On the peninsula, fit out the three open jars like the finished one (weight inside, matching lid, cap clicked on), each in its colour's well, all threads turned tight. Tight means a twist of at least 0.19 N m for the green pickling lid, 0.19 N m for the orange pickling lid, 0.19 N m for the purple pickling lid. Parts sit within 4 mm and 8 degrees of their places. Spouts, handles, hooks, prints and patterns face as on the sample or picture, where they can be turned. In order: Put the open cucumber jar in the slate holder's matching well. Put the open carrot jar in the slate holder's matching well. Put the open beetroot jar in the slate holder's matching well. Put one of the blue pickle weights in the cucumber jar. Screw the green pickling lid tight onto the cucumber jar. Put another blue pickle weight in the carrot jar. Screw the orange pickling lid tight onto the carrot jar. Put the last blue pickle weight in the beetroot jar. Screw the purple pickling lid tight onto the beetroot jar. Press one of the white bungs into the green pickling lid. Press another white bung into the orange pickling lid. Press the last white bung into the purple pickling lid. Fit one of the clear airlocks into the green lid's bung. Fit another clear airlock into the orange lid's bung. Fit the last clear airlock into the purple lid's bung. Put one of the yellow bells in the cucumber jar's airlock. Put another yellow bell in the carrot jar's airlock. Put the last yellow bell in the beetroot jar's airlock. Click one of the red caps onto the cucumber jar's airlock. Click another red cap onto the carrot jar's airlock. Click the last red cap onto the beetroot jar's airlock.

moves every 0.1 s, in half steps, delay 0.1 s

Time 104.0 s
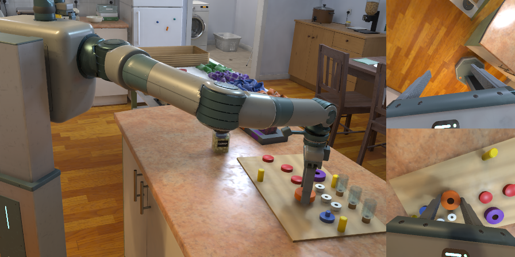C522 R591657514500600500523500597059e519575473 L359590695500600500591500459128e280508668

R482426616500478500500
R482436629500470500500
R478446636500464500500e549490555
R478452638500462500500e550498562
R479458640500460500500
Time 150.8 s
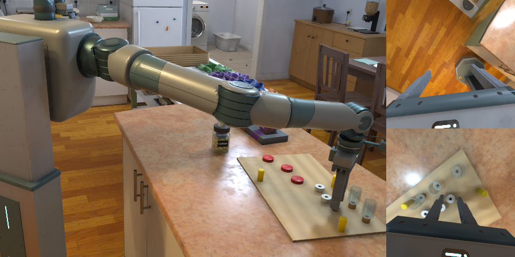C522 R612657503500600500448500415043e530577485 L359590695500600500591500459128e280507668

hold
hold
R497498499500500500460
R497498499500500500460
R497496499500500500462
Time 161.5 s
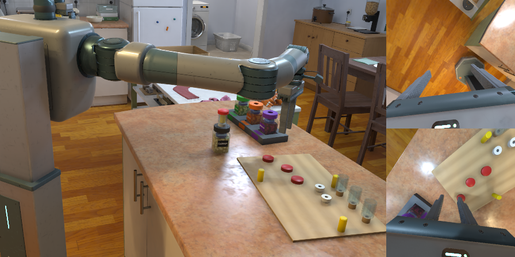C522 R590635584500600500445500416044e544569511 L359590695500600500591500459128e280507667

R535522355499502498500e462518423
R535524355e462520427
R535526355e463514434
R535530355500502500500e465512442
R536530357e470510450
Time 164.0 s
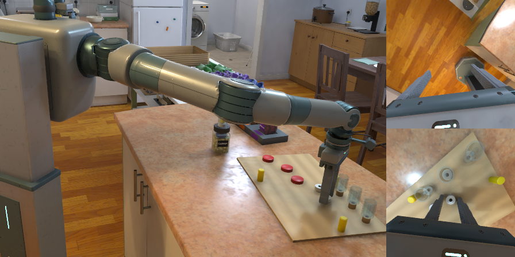C522 R608659513500600500444500417041e529575485 L359590695500600500591500459128e280507668

R497496499500500500472
hold
R498492501
R496470509
R491446525e499500498
R482426557
R476420587
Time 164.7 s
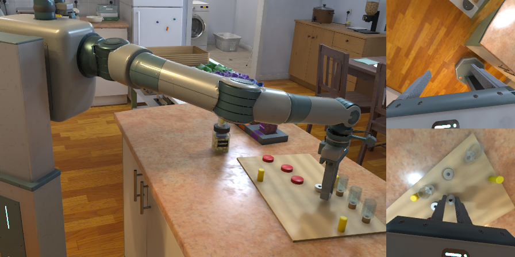C522 R608656515500600500444500417028e529575484 L359590695500600500591500459128e280507668

R469424613
R467434626
R464444634e529492541
R463452637e533496550
R462456639
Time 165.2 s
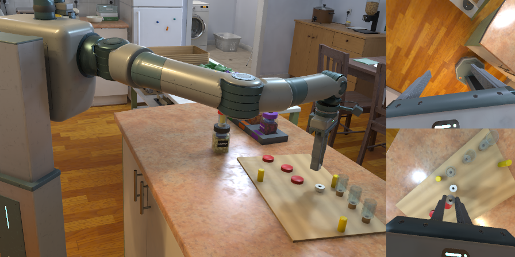C522 R603642536500600500444500417028e532573488 L359590695500600500591500459128e280507668

R462460639
R462464639
R463466641
R462470642
R462472642
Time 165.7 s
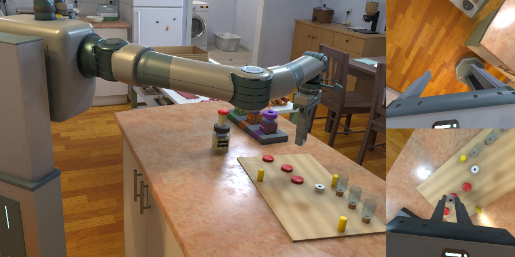C522 R596634565500600500443500418028e540571501 L359590695500600500591500459128e280507667

R462474642
R462476642
R462478642
R460478643e525478613
R461480645
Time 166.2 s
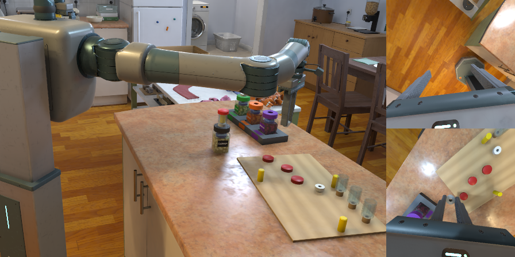C522 R589630594500600500443500417028e547568520 L359590695500600500591500459128e280507667

R463482644
R463484644
R462488642
R462490642
R462492642
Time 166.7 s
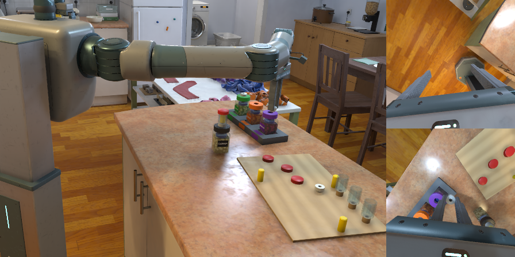C522 R582627623500600500443500418028e551564544 L359590695500600500591500459128e280507667

R461496645
R462502642
R466514624e477494627
R472524598e478504604
R482520561e483504563
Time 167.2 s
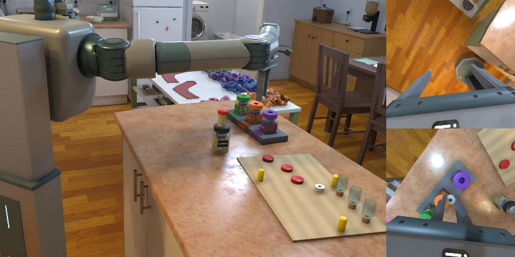C522 R576627652499600500443499418028e549563571 L359590695500600500591500459128e280507667

hold
hold
hold
hold
hold
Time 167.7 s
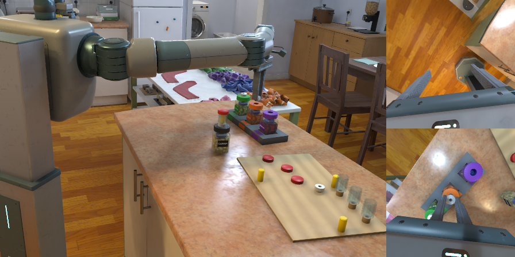C522 R574630660500600500443500418028e547563579 L359590695500600500591500459128e280507667

R497510499
R497522499
R499532498
R499534498
R499528498
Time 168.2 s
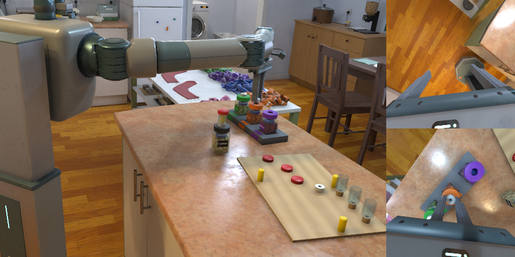C522 R574633660500600500444500417028e547564579 L359590695500600500591500459128e280507667

R499524498
R499516498
R499504498498500501513
hold
R499496498
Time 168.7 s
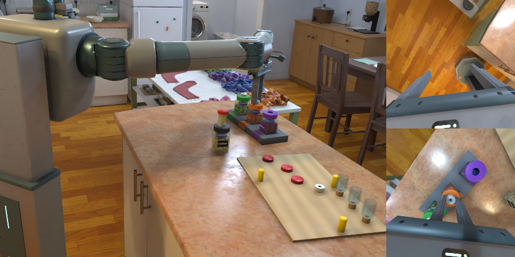C522 R574635660500600500444500417040e547565579 L359590695500600500591500459128e280507667

hold
hold
R499488498
R499478498
R499470498
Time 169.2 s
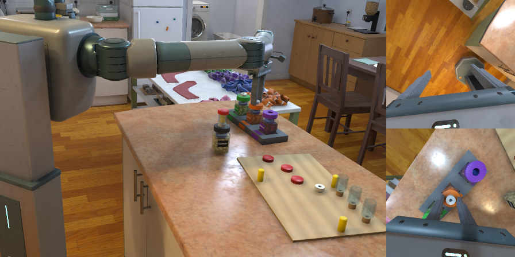C522 R574635660500600500444500417040e547565579 L359590695500600500591500459128e280507667

R499470498
R497478499
R497486499
hold
R499496498500500500468
